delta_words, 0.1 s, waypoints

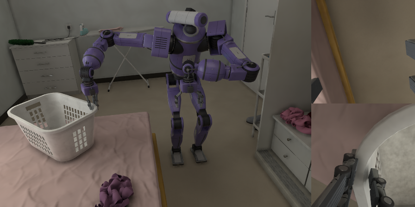R -466 671 1415, -6 99 11, -86 1 -51, 23. L 158 657 1300, 0 100 0, 100 0 9, 128. Camera 1375, -3 43 90, 100 7 0

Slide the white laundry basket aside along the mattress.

R left 94 away 7 cw 1 tipleft 1 close 14 L right 0 tipaway 0
